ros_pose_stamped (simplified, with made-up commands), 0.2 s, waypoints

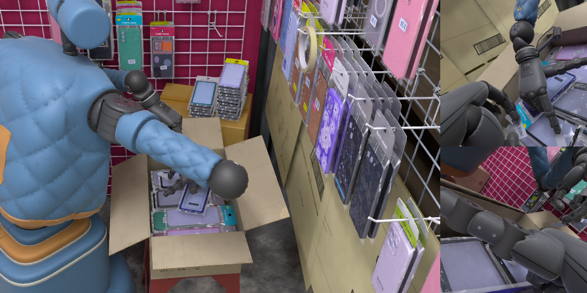R 390 -240 562, 3 28 -96, 10 95 28, 43, tips 125 10 37, 28 99 125, 6 41 65, -13 37 59. L 417 -147 676, 2 -7 -100, -43 90 -7, 7, tips 17 -34 107, 26 -72 122, 6 -44 73, -13 -41 65. Camera -500 -1155 1684, 61 52 -60, 68 -73 6
right_pose: {position: {x: 0.3904, y: -0.2398, z: 0.5620}, orientation: {x: 0.052, y: 0.988, z: 0.142, w: 0.010}}
right_gripper: {position: 0.0434}
right_thumb: {thumb_x: 0.1249, thumb_y: 0.0099, thumb_z: 0.0367}
right_index: {index_x: 0.0284, index_y: 0.0991, index_z: 0.1250}
right_middle: {middle_x: 0.0056, middle_y: 0.0405, middle_z: 0.0648}
right_ring: {ring_x: -0.0130, ring_y: 0.0373, ring_z: 0.0591}
left_pose: {position: {x: 0.4168, y: -0.1466, z: 0.6759}, orientation: {x: -0.218, y: 0.975, z: -0.036, w: 0.003}}
left_gripper: {position: 0.0072}
left_thumb: {thumb_x: 0.0170, thumb_y: -0.0339, thumb_z: 0.1070}
left_index: {index_x: 0.0258, index_y: -0.0715, index_z: 0.1224}
left_middle: {middle_x: 0.0056, middle_y: -0.0438, middle_z: 0.0729}
left_ring: {ring_x: -0.0132, ring_y: -0.0405, ring_z: 0.0649}

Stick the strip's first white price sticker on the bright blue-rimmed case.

right_pose: {position: {x: 0.3831, y: -0.2581, z: 0.5802}, orientation: {x: 0.055, y: 0.988, z: 0.141, w: 0.010}}
right_gripper: {position: 0.0449}
right_thumb: {thumb_x: 0.1255, thumb_y: 0.0100, thumb_z: 0.0367}
right_index: {index_x: 0.0282, index_y: 0.1017, index_z: 0.1243}
right_middle: {middle_x: 0.0056, middle_y: 0.0406, middle_z: 0.0647}
right_ring: {ring_x: -0.0130, ring_y: 0.0374, ring_z: 0.0590}
left_pose: {position: {x: 0.4165, y: -0.1465, z: 0.6760}, orientation: {x: -0.218, y: 0.975, z: -0.037, w: 0.003}}
left_gripper: {position: 0.0073}
left_thumb: {thumb_x: 0.0171, thumb_y: -0.0338, thumb_z: 0.1070}
left_index: {index_x: 0.0260, index_y: -0.0719, index_z: 0.1223}
left_middle: {middle_x: 0.0056, middle_y: -0.0439, middle_z: 0.0724}
left_ring: {ring_x: -0.0132, ring_y: -0.0406, ring_z: 0.0644}
